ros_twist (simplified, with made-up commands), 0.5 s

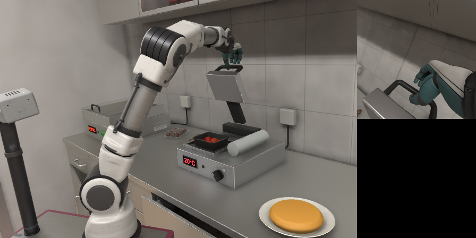R 962 -325 427, 51 10 -86, 85 -24 47, 32, tips 15 24 124, 21 71 125, 4 70 125, -13 71 122. Camera -382 -629 551, 89 38 -25, 37 -92 -9

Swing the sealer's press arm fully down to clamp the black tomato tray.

twist: {linear: {x: 0.018, y: 0.006, z: -0.037}, angular: {x: 0.00, y: 0.01, z: 0.11}}
gripper: {position: 0.017}
thumb: {thumb_x: 0.000, thumb_y: 0.012, thumb_z: 0.000}
index: {index_x: 0.000, index_y: -0.011, index_z: 0.001}
middle: {middle_x: 0.000, middle_y: -0.019, middle_z: 0.000}
ring: {ring_x: 0.000, ring_y: -0.018, ring_z: 0.000}
